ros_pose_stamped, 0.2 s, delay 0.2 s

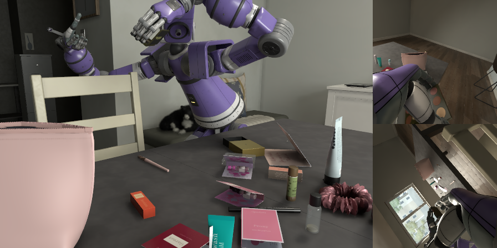R 532 -96 387, -12 79 60, 30 61 -74, 96, tips 15 -13 123, 21 106 124, 4 107 125, -12 107 122. L 484 274 342, 39 -57 -72, -79 -62 6, 77, tips 16 -2 125, 21 -94 126, 4 -94 125, -13 -94 122. Camera 963 1039 268, -63 -74 -22, -76 65 0
right_pose: {position: {x: 0.5317, y: -0.0959, z: 0.3870}, orientation: {x: -0.429, y: -0.122, z: -0.111, w: 0.888}}
right_gripper: {position: 0.0960}
right_thumb: {thumb_x: 0.0146, thumb_y: -0.0125, thumb_z: 0.1227}
right_index: {index_x: 0.0212, index_y: 0.1061, index_z: 0.1241}
right_middle: {middle_x: 0.0038, middle_y: 0.1068, middle_z: 0.1250}
right_ring: {ring_x: -0.0122, ring_y: 0.1072, ring_z: 0.1216}
left_pose: {position: {x: 0.4837, y: 0.2743, z: 0.3421}, orientation: {x: 0.838, y: -0.396, z: 0.324, w: 0.189}}
left_gripper: {position: 0.0772}
left_thumb: {thumb_x: 0.0159, thumb_y: -0.0019, thumb_z: 0.1246}
left_index: {index_x: 0.0212, index_y: -0.0943, index_z: 0.1259}
left_middle: {middle_x: 0.0041, middle_y: -0.0940, middle_z: 0.1254}
left_ring: {ring_x: -0.0127, ring_y: -0.0942, ring_z: 0.1215}

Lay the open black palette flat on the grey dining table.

right_pose: {position: {x: 0.5315, y: -0.0958, z: 0.3873}, orientation: {x: -0.429, y: -0.121, z: -0.111, w: 0.888}}
right_index: {index_x: 0.0211, index_y: 0.1053, index_z: 0.1236}
right_middle: {middle_x: 0.0039, middle_y: 0.1061, middle_z: 0.1247}
right_ring: {ring_x: -0.0121, ring_y: 0.1063, ring_z: 0.1217}
left_pose: {position: {x: 0.4757, y: 0.3642, z: 0.3048}, orientation: {x: 0.909, y: -0.267, z: 0.283, w: 0.153}}
left_gripper: {position: 0.0625}
left_thumb: {thumb_x: 0.0148, thumb_y: -0.0186, thumb_z: 0.1246}
left_index: {index_x: 0.0211, index_y: -0.0889, index_z: 0.1265}
left_middle: {middle_x: 0.0037, middle_y: -0.0870, middle_z: 0.1253}
left_ring: {ring_x: -0.0125, ring_y: -0.0909, ring_z: 0.1217}
